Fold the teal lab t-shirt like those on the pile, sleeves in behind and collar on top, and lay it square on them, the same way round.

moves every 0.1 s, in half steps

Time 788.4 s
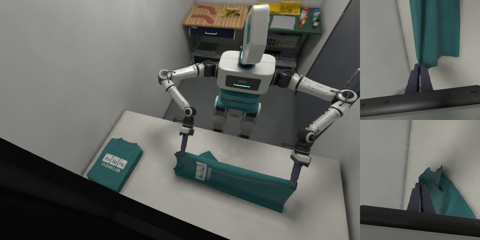C554 R472760369475565428522576561004e450699479 L616760318475565428522576561004e692703409

R510532532e496506512 L511532531
R511534531503500499500 L511534531503500499500
R511534531 L511534531
R510536532503500499500 L511534531503500499500
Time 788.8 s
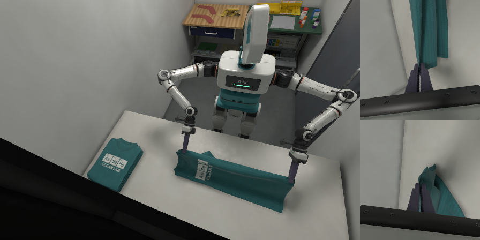C554 R474768376475566429522575562004e449701481 L619768324475566429522575563004e696705413

R508534531503500499500 L511534531
R509534530 L511534531503500499500
R511534531503500499500 L511536531
R511534531 L509534530503500499500
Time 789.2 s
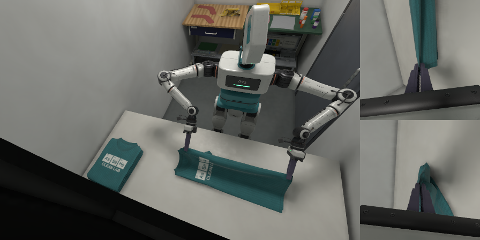C554 R476775382476568430523574564004e448705484 L621776331476568430522574564004e698708416

R509534530503502499500 L511534531503500499500
R509536530505500498500 L511534531505500498500
R509536530 L511534531
R511534531504500500500 L509536530504500497500
